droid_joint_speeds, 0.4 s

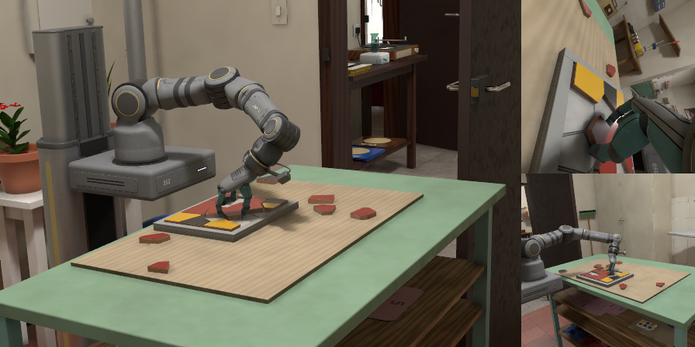R joints -16 79 -65 61 31 97 92, 458 -168 36, -25 23 -94, -71 -70 2, 23, tips 12 14 104, 13 63 105, 6 37 53. Torso joints 526. Base. Camera 1461 -1658 552, -51 83 -23, 85 52 -4

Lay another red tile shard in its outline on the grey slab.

[0.00, 0.00, 0.00, 0.00, 0.00, 0.00, 0.00, 0.70, -0.004, -0.035, 0.005, -0.004, 0.034, 0.007, 0.000, 0.000, 0.000, 0.000, 0.000, 0.000, 0.000]
